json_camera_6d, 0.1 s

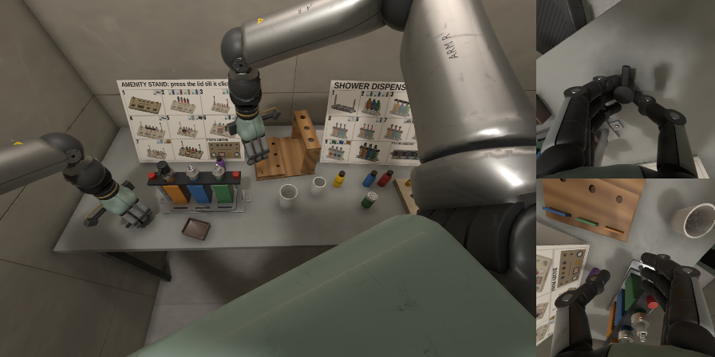R -53 -85 666, 0 58 82, 50 71 -50, 45, tips 0 -32 145, 23 30 146, 0 30 146, -23 30 147. L -427 122 694, 5 59 80, -87 -37 33, 19, tips 0 17 144, 23 -16 146, 0 -19 147, -23 -12 145. Base. Head -26 55. Camera 666, 0 -57 -82
{"right": {"position": [-0.053, -0.085, 0.666], "rotation": [0.866, -0.410, 0.287, 0.500, 0.707, -0.499], "gripper": 0.045, "thumb": [0.000, -0.032, 0.145], "index": [0.023, 0.030, 0.146], "middle": [0.000, 0.030, 0.146], "ring": [-0.023, 0.030, 0.147]}, "left": {"position": [-0.427, 0.122, 0.694], "rotation": [-0.489, 0.716, -0.497, -0.871, -0.367, 0.328], "gripper": 0.019, "thumb": [0.000, 0.017, 0.144], "index": [0.023, -0.016, 0.146], "middle": [0.000, -0.019, 0.147], "ring": [-0.023, -0.012, 0.145]}, "base": [0.000, 0.000, 0.000], "head": [-0.446, 0.959]}

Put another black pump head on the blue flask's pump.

{"right": {"position": [-0.053, -0.085, 0.666], "rotation": [0.866, -0.410, 0.287, 0.500, 0.707, -0.499], "gripper": 0.044, "thumb": [0.000, -0.032, 0.144], "index": [0.023, 0.030, 0.146], "middle": [0.000, 0.030, 0.146], "ring": [-0.023, 0.031, 0.146]}, "left": {"position": [-0.427, 0.122, 0.694], "rotation": [-0.489, 0.716, -0.498, -0.871, -0.367, 0.328], "gripper": 0.004, "thumb": [0.000, 0.010, 0.142], "index": [0.023, -0.010, 0.144], "middle": [0.000, -0.010, 0.145], "ring": [-0.023, -0.011, 0.144]}, "base": [0.000, 0.000, 0.000], "head": [-0.445, 0.959]}
